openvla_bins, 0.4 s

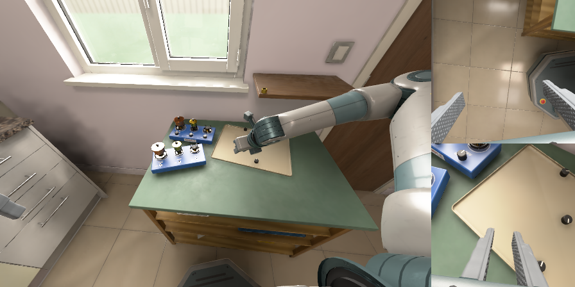R 113 30 666, -17 26 95, 95 -21 22, 30. L -505 157 305, 0 73 69, 99 -12 12, 128. Base. Head -10 43. Camera 1349, 0 -73 -69

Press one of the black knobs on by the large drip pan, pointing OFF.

177 143 139 116 126 121 60 128 128 128 128 128 128 255 128 128 128 128 128
